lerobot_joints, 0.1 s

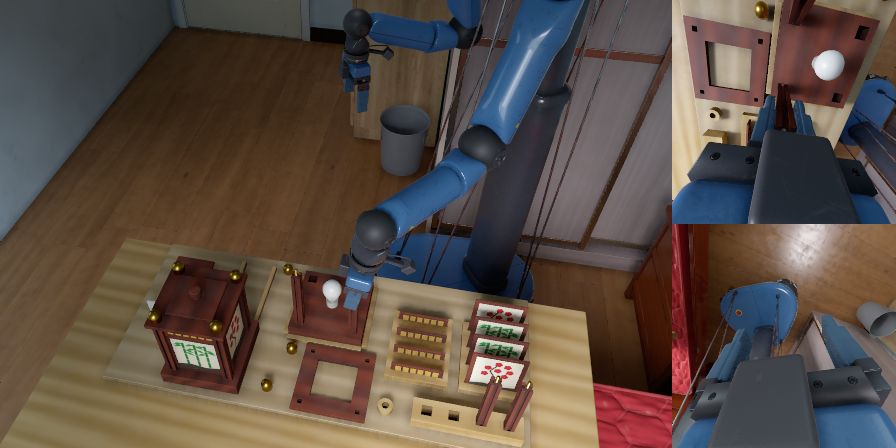R joints 2 -19 128 0 -109 -3, 310 -226 983, 1 0 -100, 0 -100 0, 94. L joints 24 20 74 8 -89 -56, 548 389 930, 15 -9 -98, -53 -85 0, 23. Torso joints 827. Base. Camera 829 1082 1940, -23 -65 -72, -94 33 0
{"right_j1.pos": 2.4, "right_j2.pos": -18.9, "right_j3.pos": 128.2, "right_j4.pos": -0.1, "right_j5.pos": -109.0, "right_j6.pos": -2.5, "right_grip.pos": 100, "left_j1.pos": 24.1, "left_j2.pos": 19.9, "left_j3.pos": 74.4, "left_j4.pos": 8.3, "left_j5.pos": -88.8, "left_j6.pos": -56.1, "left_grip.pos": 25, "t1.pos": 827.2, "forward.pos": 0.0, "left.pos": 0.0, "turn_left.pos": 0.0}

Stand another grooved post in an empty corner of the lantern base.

{"right_j1.pos": 2.3, "right_j2.pos": -18.8, "right_j3.pos": 128.2, "right_j4.pos": -0.1, "right_j5.pos": -109.1, "right_j6.pos": -2.4, "right_grip.pos": 100, "left_j1.pos": 24.1, "left_j2.pos": 19.8, "left_j3.pos": 74.2, "left_j4.pos": 8.3, "left_j5.pos": -88.4, "left_j6.pos": -56.1, "left_grip.pos": 36, "t1.pos": 827.0, "forward.pos": -0.1, "left.pos": 0.1, "turn_left.pos": 0.0}
